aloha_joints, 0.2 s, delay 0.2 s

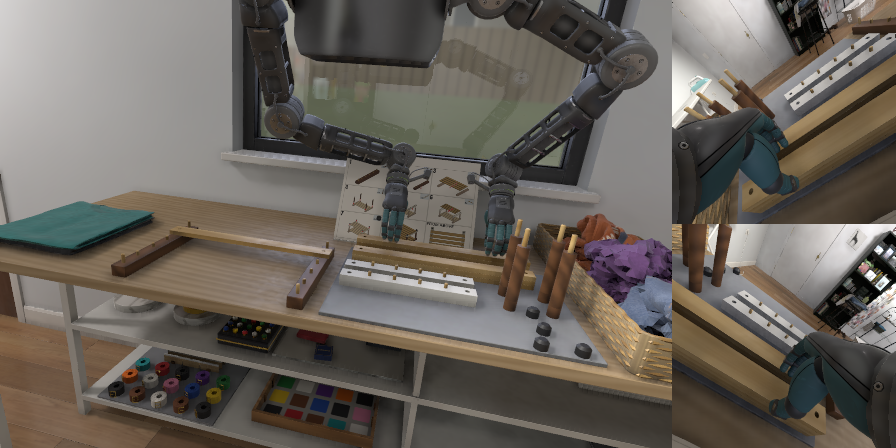R joints -23 2 -96 77 -60 -88 106, -59 120 79, 1 0 -100, 100 -1 1, 46, tips 15 16 124, 21 77 125, 4 77 125, -13 78 122. L joints -24 72 -94 105 -76 -69 145, -57 370 79, 1 0 -100, -100 2 -1, 46, tips 15 -16 125, 21 -77 125, 4 -77 125, -13 -78 122. Torso joints 652. Base. Camera 989 140 426, -94 -17 -31, -20 98 8
[-0.424, 1.263, -1.632, 1.824, -1.327, -1.208, 2.531, 0.48, 0.015, -0.016, 0.125, 0.021, -0.077, 0.125, 0.004, -0.077, 0.125, -0.013, -0.078, 0.122, -0.401, 0.028, -1.667, 1.350, -1.049, -1.534, 1.845, 0.47, 0.015, 0.016, 0.124, 0.021, 0.077, 0.125, 0.004, 0.077, 0.125, -0.013, 0.078, 0.122, 0.652, 0.000, 0.000, 0.000]

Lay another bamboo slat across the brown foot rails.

[-0.414, 1.210, -1.621, 1.749, -1.327, -1.185, 2.552, 0.50, 0.015, -0.015, 0.125, 0.021, -0.078, 0.125, 0.004, -0.078, 0.125, -0.013, -0.079, 0.122, -0.393, 0.006, -1.655, 1.267, -1.048, -1.490, 1.898, 0.49, 0.015, 0.016, 0.124, 0.021, 0.077, 0.125, 0.004, 0.078, 0.125, -0.012, 0.078, 0.122, 0.652, 0.000, 0.000, 0.000]
